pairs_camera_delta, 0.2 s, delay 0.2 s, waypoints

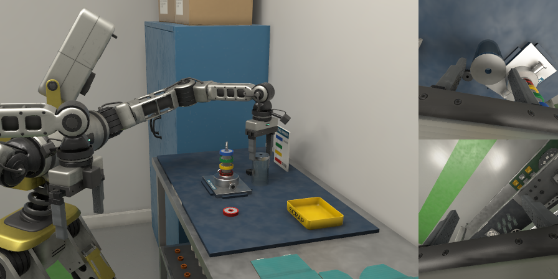R -258 161 906, 0 96 28, 36 -26 90, 110. L 174 49 1510, 0 96 27, -73 18 -66, 74. Base. Camera 1440, 0 -96 -28

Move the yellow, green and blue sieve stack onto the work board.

R: position x=+0 y=+0 z=+0 | L: position x=-4 y=-44 z=-14 rotation rx=+0.0 ry=-0.3 rz=+0.0 | base forward=+0 left=+0 turn_left=+0.0
